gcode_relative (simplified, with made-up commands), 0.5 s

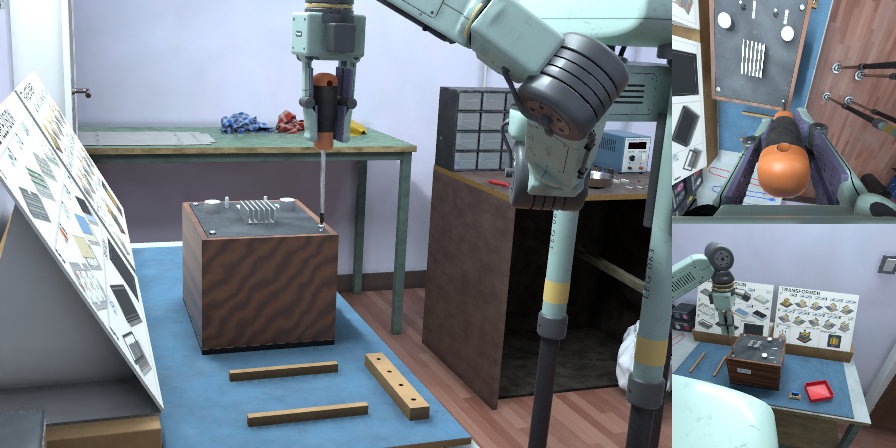R 605 72 311, 0 0 -100, -98 -22 0, 29. Base. Camera 868 1120 441, -25 -94 -24, -97 25 4

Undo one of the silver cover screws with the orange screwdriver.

G91 G1 X1.0 Y-0.8 Z0.5 A-0.1 B0.2 C-56.0 S0.0
